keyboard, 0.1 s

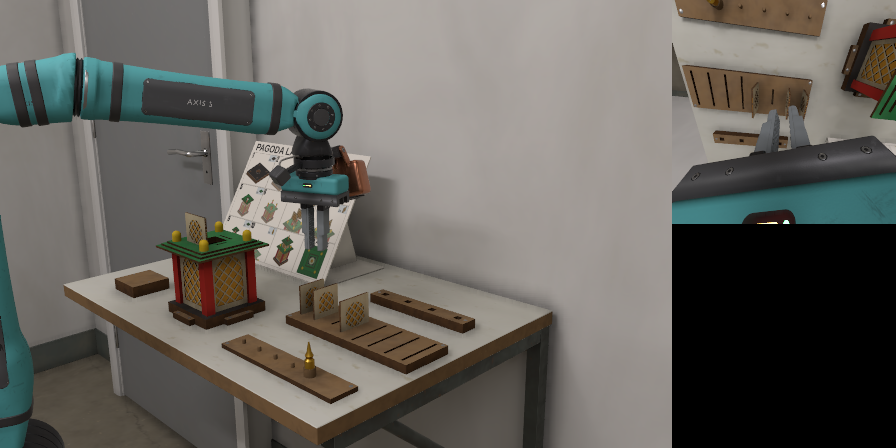R -43 336 1193, -1 100 0, -89 -1 46, 15. Camera 502, -1 25 97, 100 2 0

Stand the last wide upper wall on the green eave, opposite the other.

> d15 f12 s6 e5
